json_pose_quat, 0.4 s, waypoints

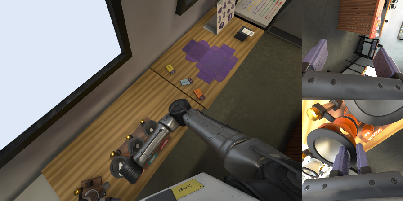R 162 128 255, 4 24 -97, -23 -94 -25, 18. L -4 213 283, -48 -75 -45, -43 -25 87, 94. Base. Head -20 69. Camera 212 -19 963, 34 -12 -93, -34 -94 0
{"right": {"position": [0.162, 0.128, 0.255], "rotation": [0.124, -0.985, 0.118, -0.007], "gripper": 0.018}, "left": {"position": [-0.004, 0.213, 0.283], "rotation": [0.516, 0.785, -0.332, -0.089], "gripper": 0.094}, "base": [0.000, 0.000, 0.000], "head": [-0.349, 1.200]}

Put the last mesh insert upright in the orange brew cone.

{"right": {"position": [0.163, 0.134, 0.230], "rotation": [0.125, -0.985, 0.118, -0.007], "gripper": 0.015}, "left": {"position": [-0.003, 0.213, 0.283]}, "head": [-0.348, 1.200]}
